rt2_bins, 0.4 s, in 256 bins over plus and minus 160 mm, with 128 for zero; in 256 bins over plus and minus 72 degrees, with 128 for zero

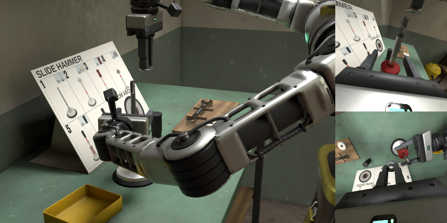R 480 -59 289, 1 0 -100, 12 99 0, 18. L 503 -21 166, 8 -100 -5, -100 -8 0, 70. Base. Camera 176 963 546, 22 -91 -34, -97 -24 -1

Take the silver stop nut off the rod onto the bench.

0 112 87 65 128 127 85 236 128 129 91 154 130 128 92 128 128 128
